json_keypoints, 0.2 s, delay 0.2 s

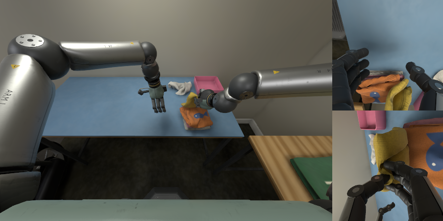R 587 -185 184, 77 8 -63, -63 -6 -77, 0, tips 0 -4 143, 23 3 144, 0 13 148, -23 1 144. L 591 32 126, 0 -16 -99, 100 1 0, 69, tips 0 44 145, 23 -43 146, 0 -43 147, -23 -42 147. Base. Head 0 49. Camera 134 -1 600, 66 0 -75, 0 -100 0
{"right": {"points": [494.7, -193.8, 260.0, 593.4, -184.1, 191.8, 580.8, -185.2, 176.3], "thumb": [0.0, -4.4, 142.6], "index": [23.0, 2.6, 143.8], "middle": [0.0, 13.3, 147.9], "ring": [-23.0, 1.4, 143.9]}, "left": {"points": [590.6, 51.7, 244.9, 635.5, 32.4, 126.5, 546.1, 31.9, 126.4], "thumb": [0.0, 44.3, 145.0], "index": [23.0, -42.6, 146.3], "middle": [0.0, -42.8, 146.6], "ring": [-23.0, -42.5, 146.6]}, "base": [0.0, 0.0, 0.000], "head": [0.002, 0.849]}

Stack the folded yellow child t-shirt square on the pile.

{"right": {"points": [473.8, -196.3, 248.8, 573.1, -186.5, 181.4, 560.6, -187.7, 165.8], "thumb": [0.0, 4.2, 138.5], "index": [23.0, 1.2, 143.2], "middle": [0.0, 1.2, 143.3], "ring": [-23.0, 1.5, 144.0]}, "left": {"points": [590.7, 51.7, 244.9, 636.1, 32.5, 126.5, 545.7, 32.0, 126.4], "thumb": [0.0, 44.1, 145.0], "index": [23.0, -42.9, 146.4], "middle": [0.0, -42.9, 146.6], "ring": [-23.0, -42.2, 146.7]}, "base": [0.0, 0.1, 0.000], "head": [0.005, 0.850]}
